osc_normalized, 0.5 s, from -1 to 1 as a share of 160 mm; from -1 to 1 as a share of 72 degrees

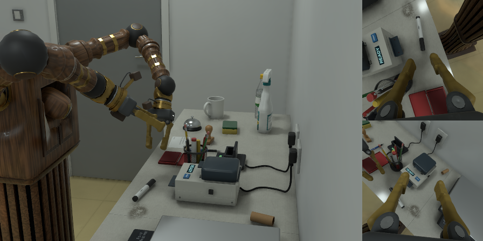R 455 -22 266, 68 43 -59, 54 -84 1, 60. L 405 165 118, -2 -54 -84, -99 11 -4, 35. Camera 777 -1144 655, -20 93 -32, 98 21 -1

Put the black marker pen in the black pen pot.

[-0.098, -0.282, 0.042, 0.002, 0.001, -0.027, -0.21, 0.011, -0.184, -0.231, 0.026, 0.010, -0.023, 0.31]
